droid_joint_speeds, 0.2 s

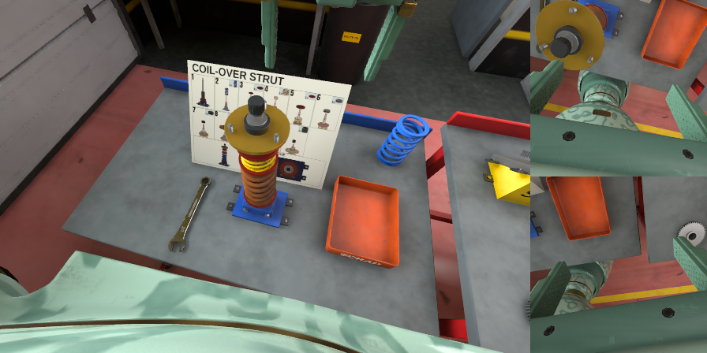R joints 140 65 -108 110 160 -130 92, 410 -336 463, 1 0 -100, 0 -100 0, 110. L joints 123 13 -87 95 155 -119 124, 409 4 464, 1 0 -100, 0 -100 0, 110. Torso joints 317. Base. Head 12 60. Camera 140 14 636, 49 11 -86, 21 -98 0

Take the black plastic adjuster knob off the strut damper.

[0.03, -0.03, 0.00, 0.03, 0.02, 0.01, 0.05, 0.00, 0.00, 0.06, 0.01, 0.06, 0.00, 0.01, 0.01, 0.00, 0.000, -0.009, 0.018, 0.02, 0.00, 0.00]
